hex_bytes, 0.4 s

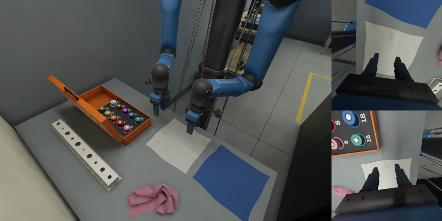R -8 570 599, 0 100 -1, 59 0 81, 45. L 149 570 490, 0 100 0, -58 0 -81, 45. Base. Camera 701, 3 69 73, 100 -4 0

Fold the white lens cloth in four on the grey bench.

80080080080080080085580080080080080080085F8C3B4D74E
